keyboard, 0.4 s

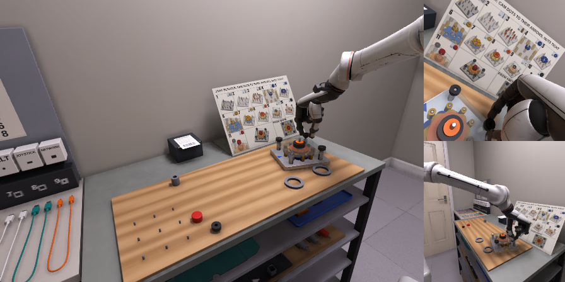R 353 367 820, -1 100 -2, -35 2 94, 7, tips 15 46 177, 28 85 178, 9 63 99, -14 59 89, -30 57 80. Base. Camera 1257, -3 42 91, 100 8 0

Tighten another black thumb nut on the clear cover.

> z5 thumb 0 -13 2 index -4 12 2
